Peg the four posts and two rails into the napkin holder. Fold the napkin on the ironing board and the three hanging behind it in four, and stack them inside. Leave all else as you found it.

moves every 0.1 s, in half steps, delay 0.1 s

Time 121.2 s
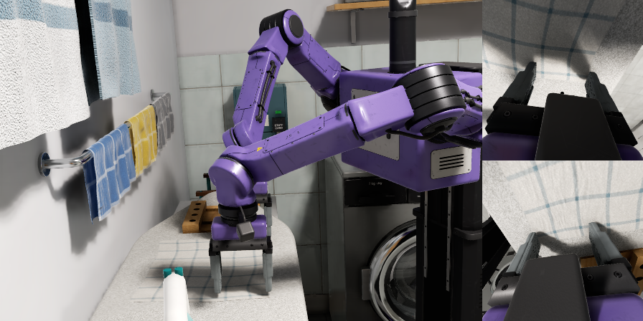C514 R496618549499600500400499506080e525507604 L493618484500600500600500495080e571534466

R494514500 L496514501
R500518500 L500520500
R501520498 L500520500
L500514500
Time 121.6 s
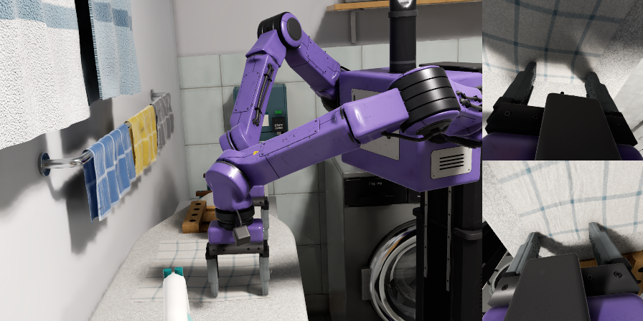C514 R495620549499600500400499506080e524508604 L492620484500600500600500495080e569535467

R500508500
hold
hold
R500506500500500500496 L500508500502500501495
hold
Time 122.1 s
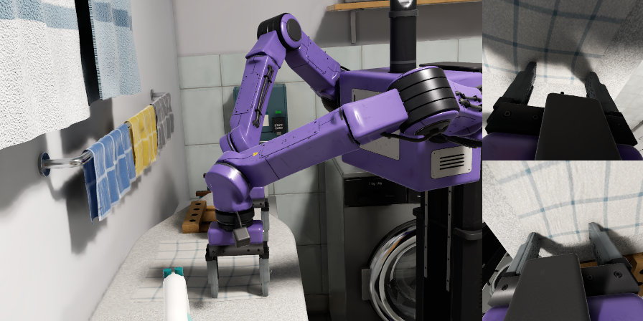C514 R495620549500600500400500506080e523509603 L492620484500600499600500495080e568536467

hold
hold
R500506500500500500496 L498508499500500500496
hold
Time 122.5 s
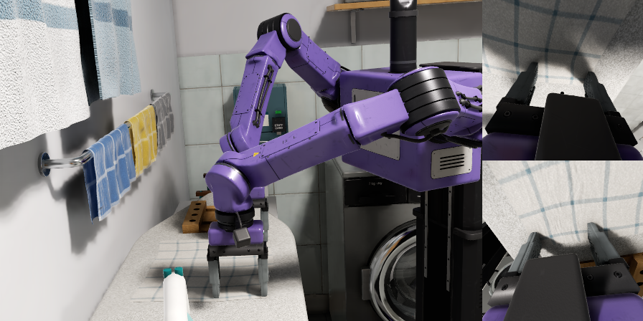C514 R495620549500600500400500506076e523509604 L492620484500600500600500495076e568536467

hold
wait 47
R497506501500500500495 L500508500500500500496
hold
hold
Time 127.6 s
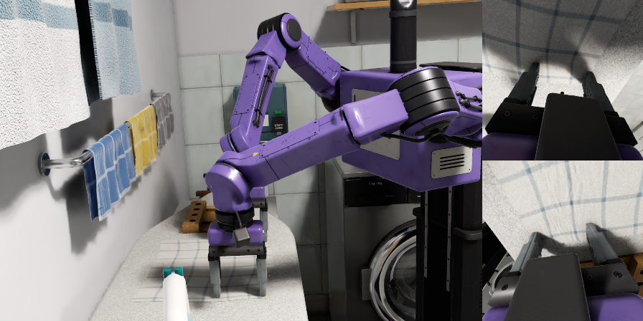C514 R495620549500600500400500506071e523509604 L492620484500600500600500495068e568536467

hold
R498506499502500501496 L500508500500500500496
hold
L498508499500500500497
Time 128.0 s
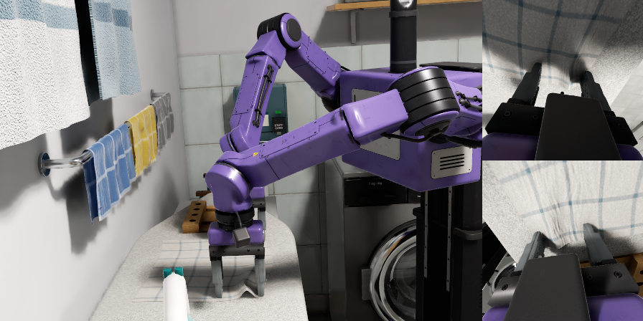C514 R495620549500600500400500506064e523509604 L492620484500600500600500495065e568536467

hold
R498506499500500500496 L498508499500500500497
hold
R498506499500500500496 L501508498500500500496
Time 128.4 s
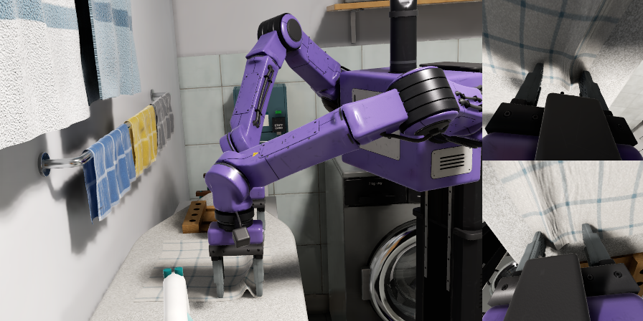C514 R495620549500600500400500506060e523509603 L492620484500600500600500494059e568536467

hold
R500506500500500500495 L500508500500498500496
hold
hold
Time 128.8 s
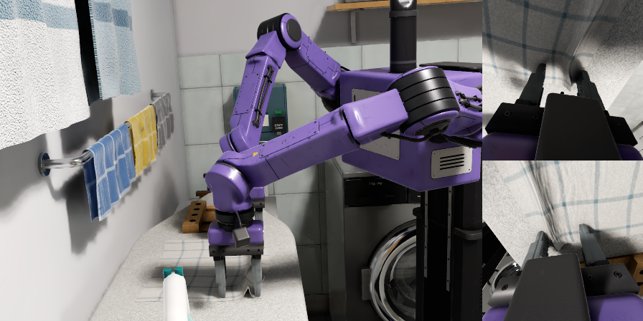C514 R495620549500600500400500506052e523509603 L492620484500600500600500495052e568536467

hold
R497504501500500500496 L500508500502500501496
hold
hold
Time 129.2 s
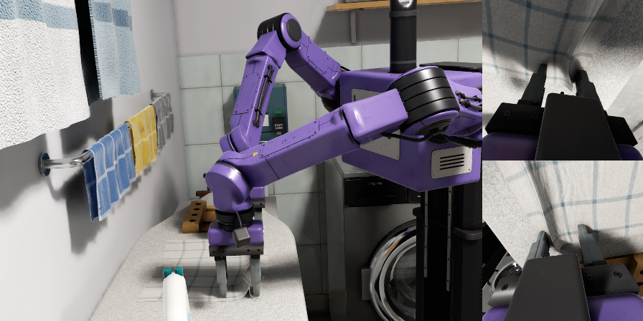C514 R495620549500600500400500506048e523509603 L492620484500600500600500495049e568536467

L500508500500500500500
hold
hold
hold
hold
hold
hold
hold
hold
hold
R500506500
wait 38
R498504499500500500494 L498508499500500500493
R496504501500500500490 L496508499500500500490
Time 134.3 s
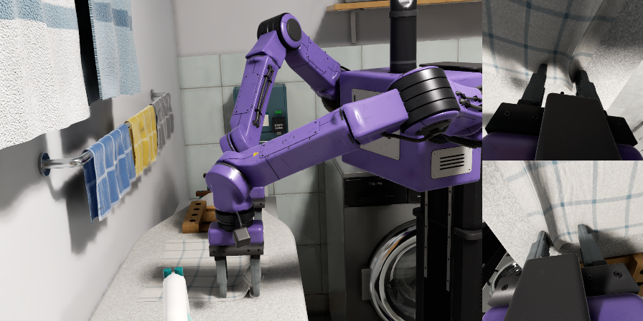C514 R495620549500600500400500506046e523509604 L492620484500600500600500495048e568536467

L496508499500500500494
R494504500500500500492 L494506498500500500490
R494504500 L494506500
R494504500500500500494 L494506500500500500495
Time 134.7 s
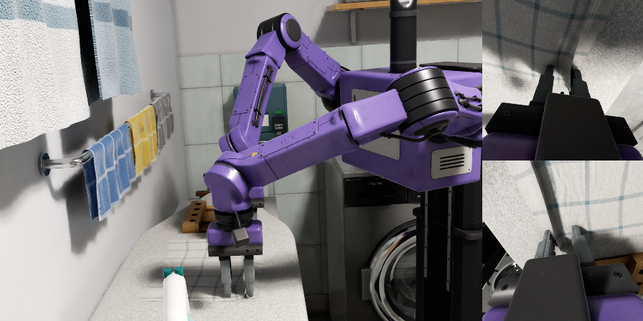C514 R495620549500600500400500506030e523509604 L492620484500600500600500495029e568536467

R494504500
R494504500500500500493 L496506501500500500493
L494506500
R494504500500500500494 L494506500500500500493
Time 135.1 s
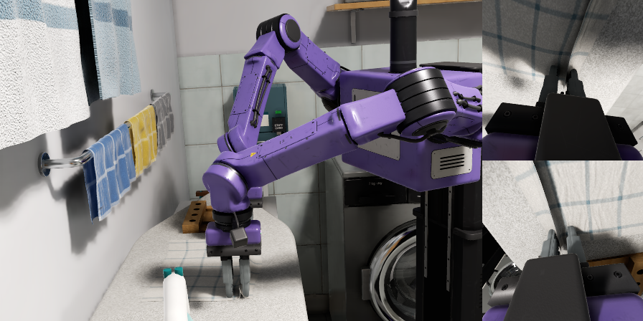C514 R494620549500600500400500506017e523510604 L491620484500600500600500495018e567536468

L494506500
R494504500 L494506500
hold
hold
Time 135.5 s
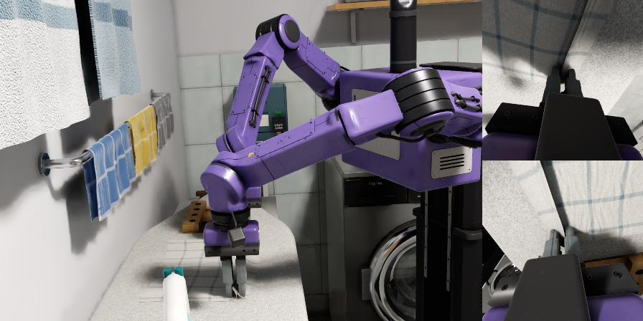C514 R493620549500600500400500506012e522510604 L490620484500600500600500495012e567536468

hold
R498504499500500500494 L498506499499500502494
R498504499500500500494 L498506499499500502494e504506495
L498506499500500500495
hold
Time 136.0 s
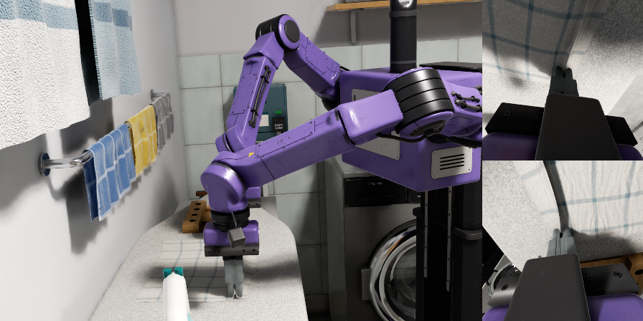C514 R493620549500600500400500506002e522510604 L490620484500600500600500495003e567536468

hold
hold
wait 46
R499492502 L500494500
R499482502 L499484497
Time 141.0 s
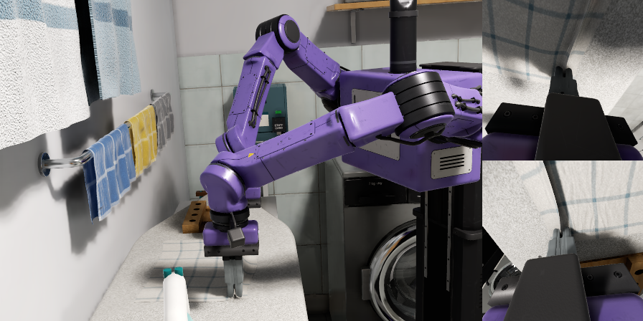C514 R493620549500600500400500506002e522510604 L490620484500600500600500495003e567537468

R501474503 L499474497
R503468503 L501466498
R504452501 L502450501
R504432501 L504432499
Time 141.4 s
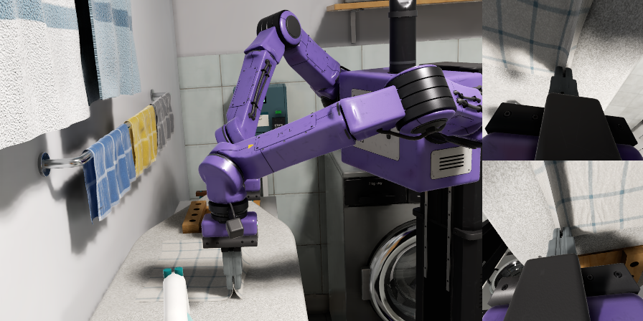C514 R493615549500600500400500506002e523507606 L490615484500600500600500495002e568535468

R504420499 L504420499
R506418500 L506418500e520470498
R506418500 L506418500
R504418499 L504418499
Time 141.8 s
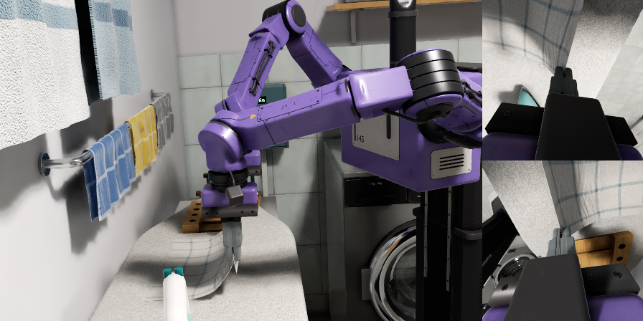C514 R494600549500600500400500506002e527501611 L491601484500600500600500495002e571529468

R504418499 L504418499500500500500
R504420499 L504418499
R510424501 L510424501
R515430501 L515430501
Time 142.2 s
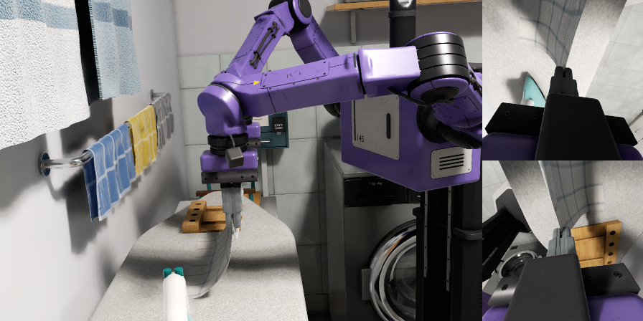C514 R495585549500600500400500506002e532496615 L492585484499600500600501495002e574523469

R519434500 L519434500
R520438498 L520438498e521480501
R520452498 L520452498
R517472500 L518472498
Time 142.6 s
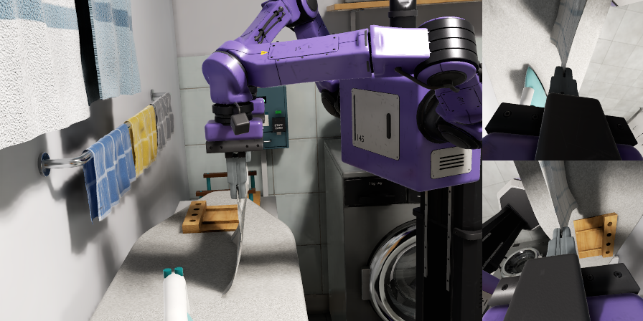C514 R498572549499600500400499506002e536492619 L495573484499600500600501495002e578518470

R517484500 L518484498
R515488499 L515488499
R511492500 L511492500
hold
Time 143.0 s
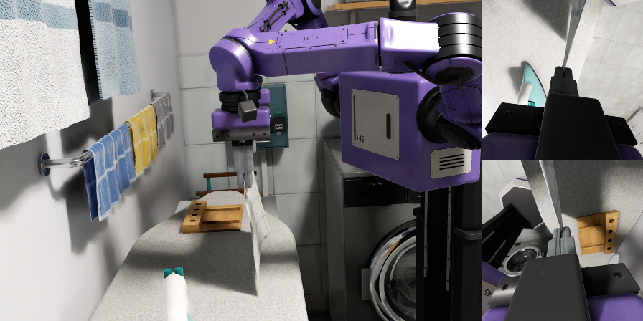C514 R501568549500600500400500506002e539490620 L498569483499600500600501495002e581516469

hold
hold
hold
hold
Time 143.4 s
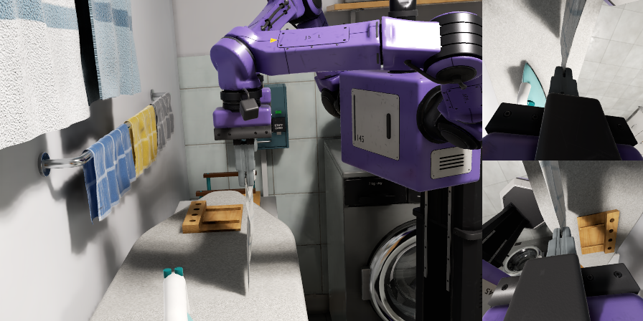C514 R502568549500600500400500506002e539490620 L498569483500600500600500495002e581516469

R502502501
hold
hold
hold
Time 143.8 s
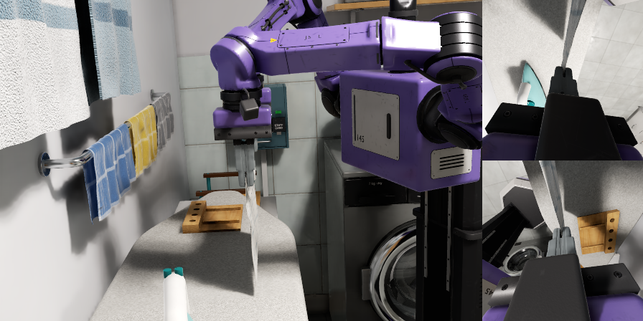C514 R502568549500600500400500506002e539490620 L498569483500600500600500495002e581516469

hold
hold
hold
hold
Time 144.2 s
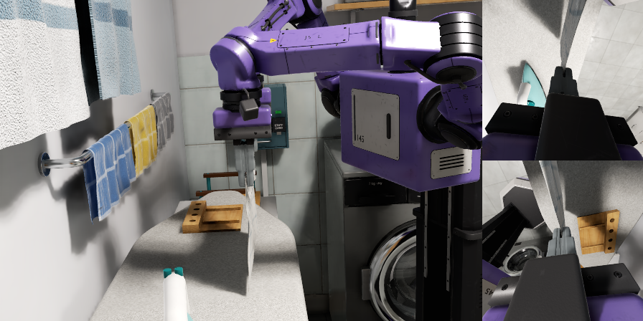C514 R502568549500600500400500506002e539490620 L498569483500600500600500495002e581516469

hold
hold
hold
hold
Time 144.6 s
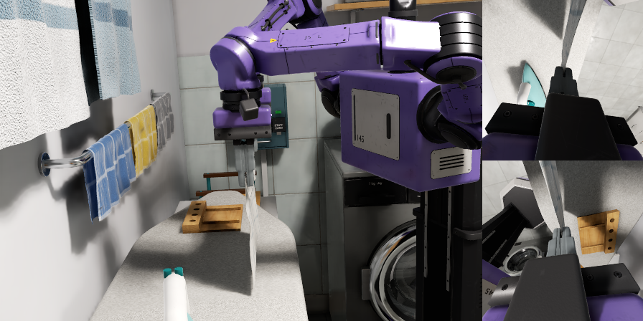C514 R502568549500600500400500506002e539490620 L498569483500600500600500495002e581516469

hold
hold
hold
hold
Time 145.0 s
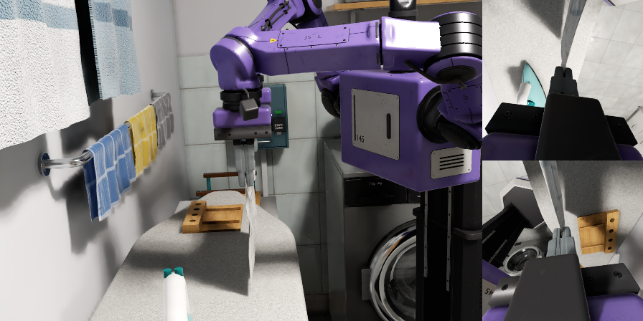C514 R502568549500600500400500506002e539490620 L498569483500600500600500495002e581516469

hold
hold
R493510502 L494508500
R485518501 L485516501
R476524502 L476524502
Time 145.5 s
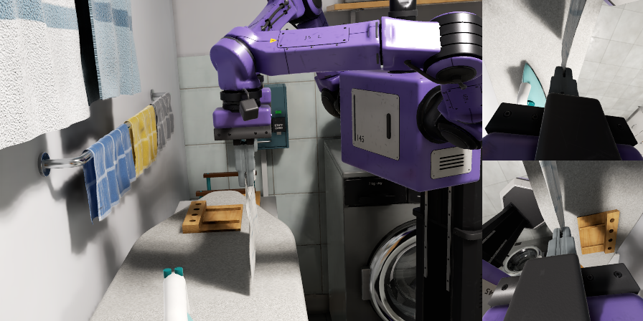C514 R502568549500600500400500506002e539490620 L498569483500600500600500495002e581516469

R470524502 L470526502
R468524501 L468524501
R470524502 L470524502
R468530501 L468528501
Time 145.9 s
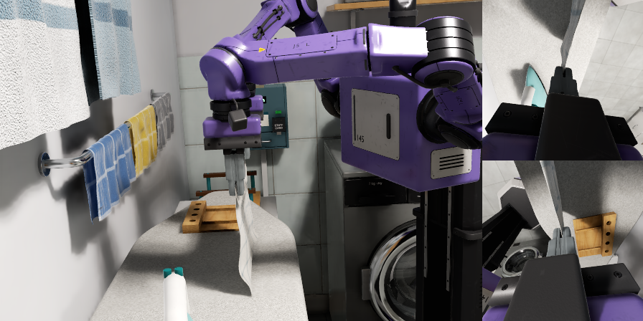C514 R496573549500600500400500506002e535492619 L493573484500600500600500495002e576518470

R465536505 L465536503
R459540503 L461540501
R459542503 L459542503
R459542503 L459542503
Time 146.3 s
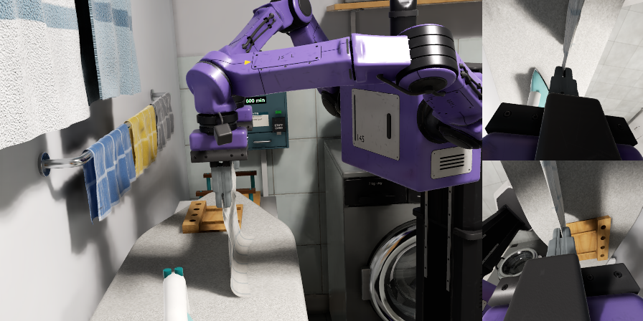C514 R491577549500600500400500506002e531495617 L488578484500600500600500495002e570520473

R461542503 L459542503
R461540503 L459540503
R461542503 L459540503
R459542503 L461540501
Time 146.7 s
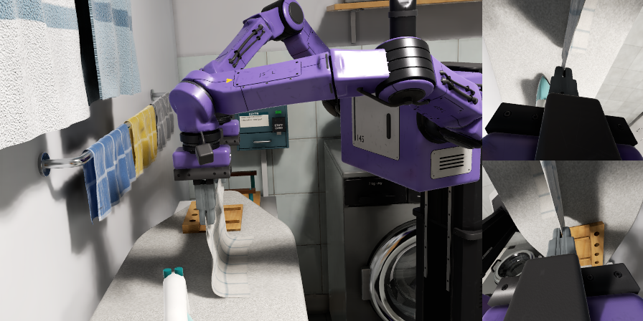C514 R483586550500600500400500506002e526500615 L479586484500600500600500495002e562525477

R459542503 L461542501
R459540503 L459542503
R461540503 L459542503
R461542503 L459540503
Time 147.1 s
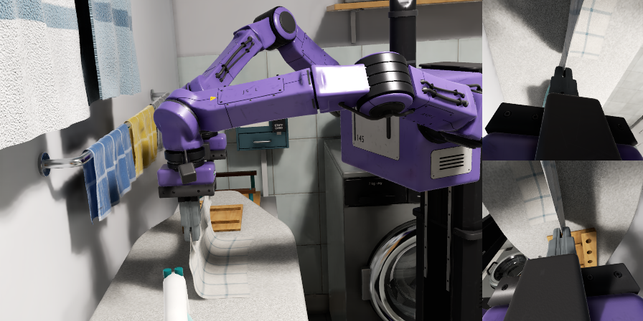C514 R475593550500600500400500506002e521506613 L472593485500600500600500495002e555531482

R461540503 L461540501
R467536503 L468534501
R474528502 L474530502
R480524502 L478524501
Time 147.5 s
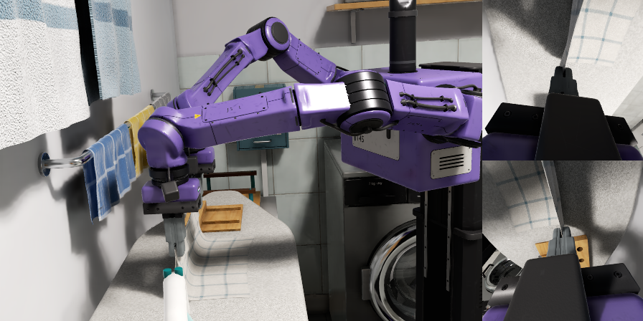C514 R468600551500600500400500506002e516512611 L465600485500600500600500495002e548538489

R482520502 L481522500
R489516502 L487514500
hold
L500502500
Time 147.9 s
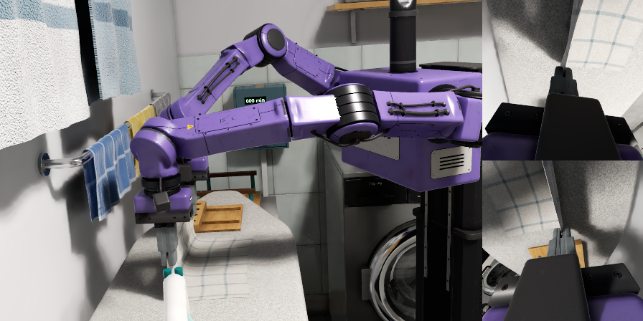C514 R465603551500600500400500506002e514515610 L461604485500600500600500495002e544543494

hold
hold
R500502500
L498502499
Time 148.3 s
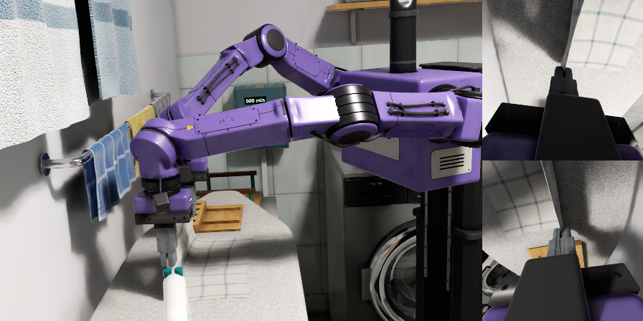C514 R465604551500600500400500506002e514515610 L461604485500600500600500495002e545543493

R502502501 L503502499
R523502500 L522502499
R543504498 L542504500e541464438
R552506497 L552506501
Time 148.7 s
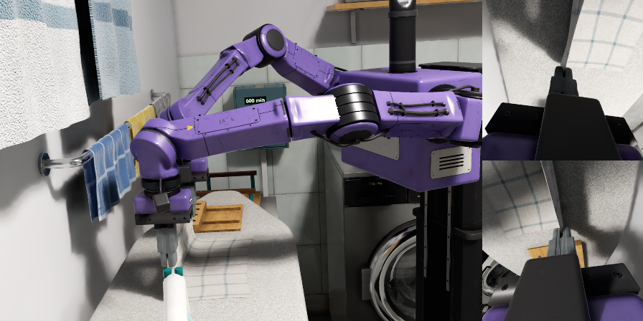C514 R465604551500600500400500506002e514515610 L462604485500600500600500495002e546542492

R545510499 L548510502
R538512500 L540512501
R533516503 L533516503
R531516502 L531516502
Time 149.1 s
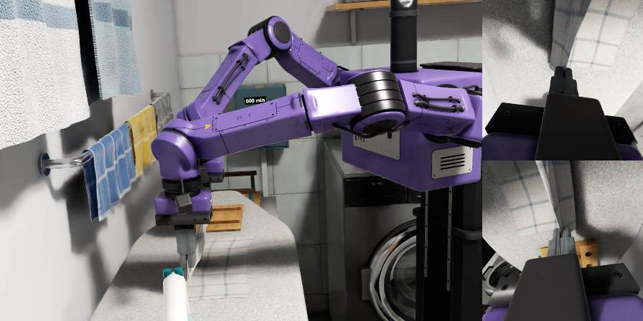C514 R474605550499600500400500506002e517510610 L471605485499600500600501495002e553536481

R531518502 L531518502
R532518500 L532518500
R529520502 L530520500
R529522502 L529522502
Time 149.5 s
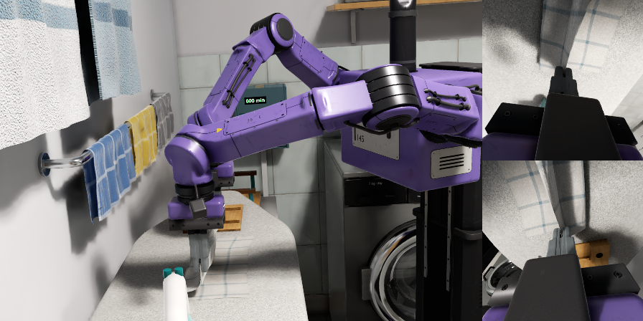C514 R480608551500600500400500506002e519509610 L476608486499600500600501495002e558534477

R527524501 L527522501
R519516500 L518516502
L510510501
L502504501
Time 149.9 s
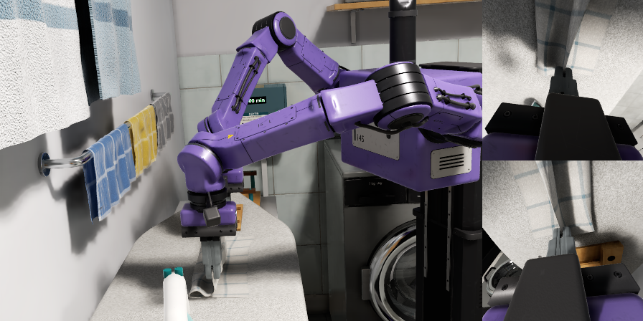C514 R484611551500600500400500506002e521508608 L481611486500600500600500495002e561534474

hold
hold
hold
hold
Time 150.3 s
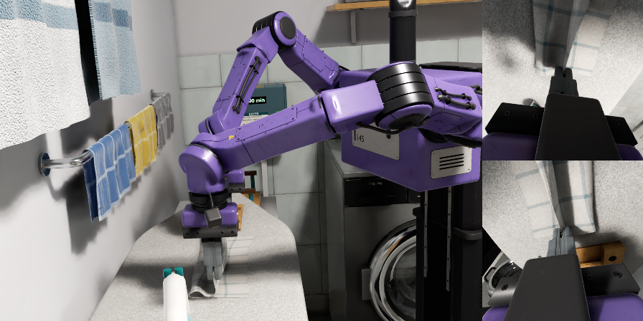C514 R484612551500600500400500506002e521508609 L481612486500600500600500495002e561534474

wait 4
R509510499 L508508501
R515516499 L515514499
R513520500 L513516498
R504516501 L503516499
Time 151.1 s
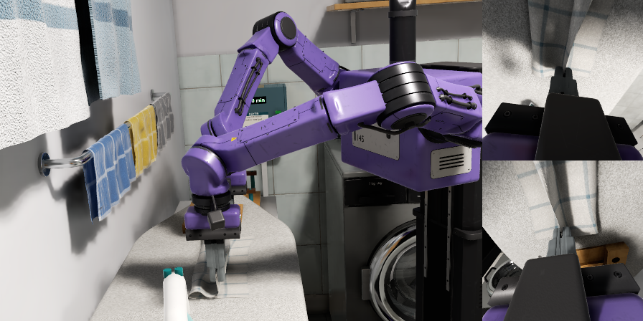C514 R486613551500600500400500506002e521508608 L483613486500600500600500495002e562534473

R494514500 L493514502
R489514500 L489514502
R487514502 L487512502
R489514502 L487514500
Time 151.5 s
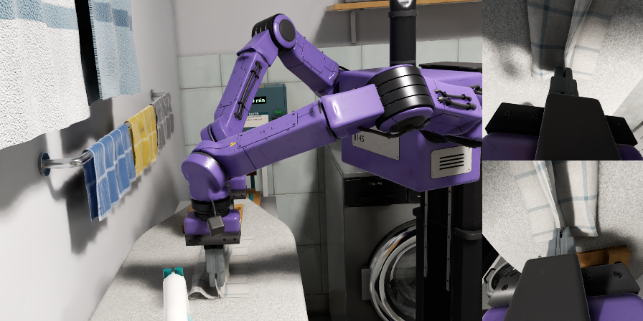C514 R485616551500600500400500506002e520509607 L482616486500600500600500495002e561535473

R487516502 L489516500
R487520502 L489520500
R491522501 L491522501
R496522501 L494520500e496516499
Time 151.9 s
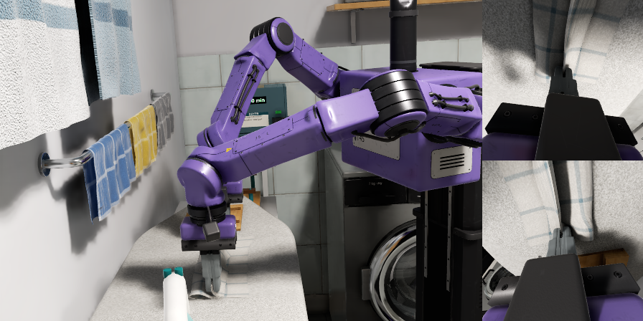C514 R483617551500600500400500506002e519511607 L480618486500600500600500495002e559537475

R500518500 L498514499e499510497
hold
hold
hold
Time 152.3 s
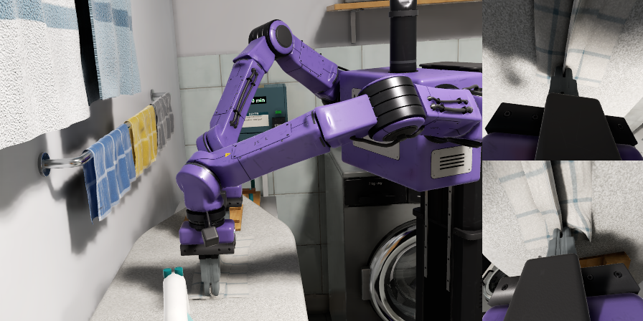C514 R483620551500600500400500506002e518513606 L479620486500600500600500495002e558539475

R503506499502500501514 L503504499500500500513
R506506500502500501526 L504504499500500500526
R506504500 L507504498
R509502499500500500512 L507504498500500500512
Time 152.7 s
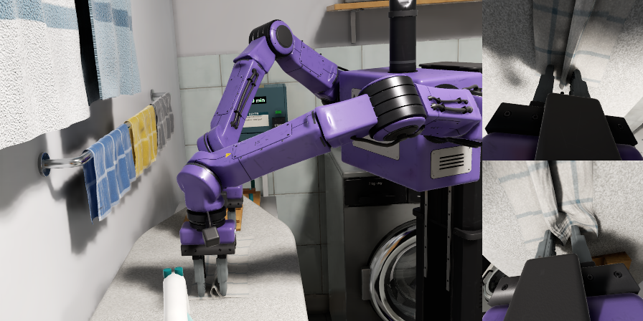C514 R483620551499600500400499506028e518513606 L480620486500600500600500495028e558539475

R509504499 L509504499
R509504499 L506502500
hold
hold
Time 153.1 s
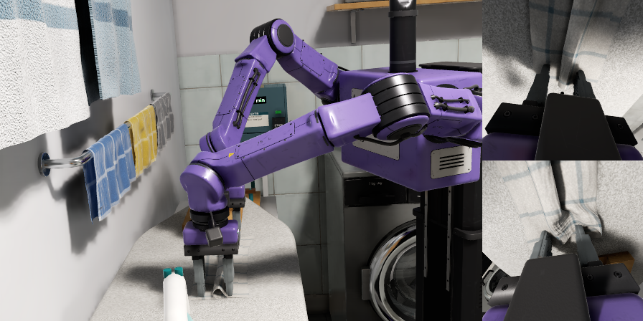C514 R484620551499600500400499506040e519512605 L481620486500600500600500495040e560538474

hold
hold
L500504500
R502506501 L500506500
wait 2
R503506499500500500510 L504506499500500500510
R504506499500500500521 L504506499500500500521
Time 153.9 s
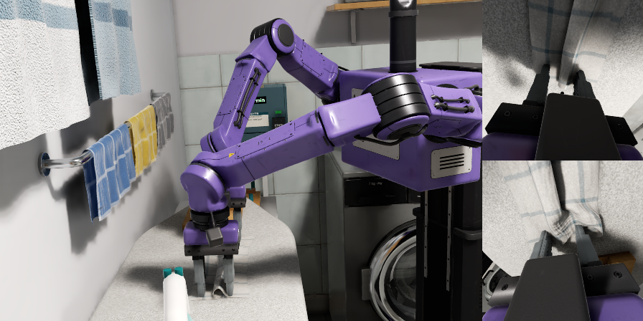C514 R485620551499600500400499506040e519512605 L481620486500600500600500495040e559538474

R506506500 L506506500
R506506500500500500511 L507506498500500500511
R506506500 L507506498
R507506498500500500511 L507506498500500500510
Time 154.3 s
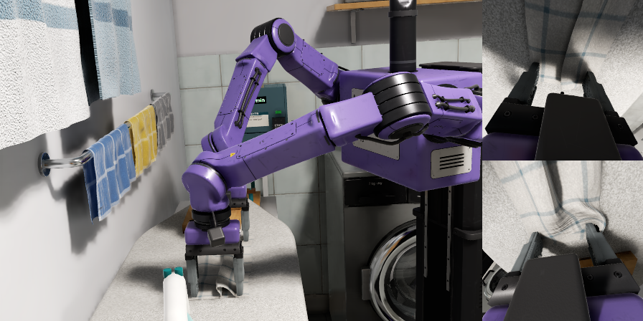C514 R485620551499600500400499506071e519512606 L482620486500600500600500495072e560538473

R507506498 L507506498
R507506498 L507506498
hold
hold
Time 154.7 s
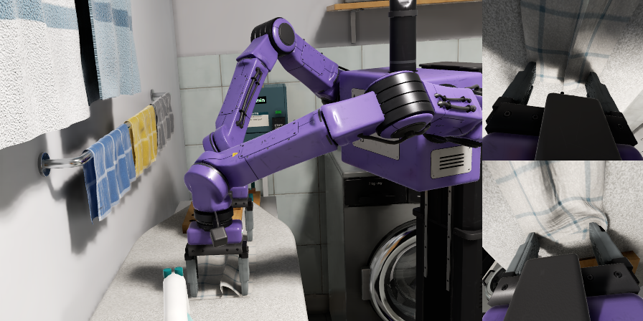C514 R486620551500600500400500506082e520511605 L483620486500600500600500495081e561537473

R502506501
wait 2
L504504499500500500506
L506504500500500500513
L509504499
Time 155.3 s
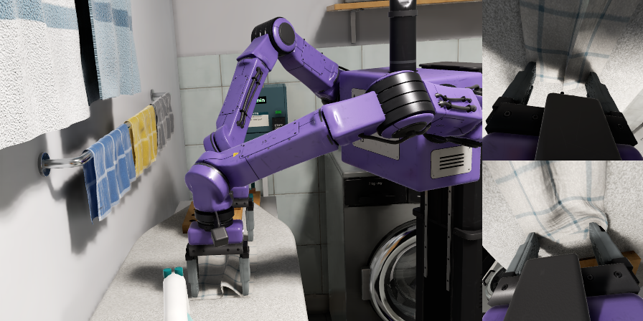C514 R486620551500600500400500506082e520511605 L483620486500600500600500495081e561537472

L509504499
hold
hold
hold
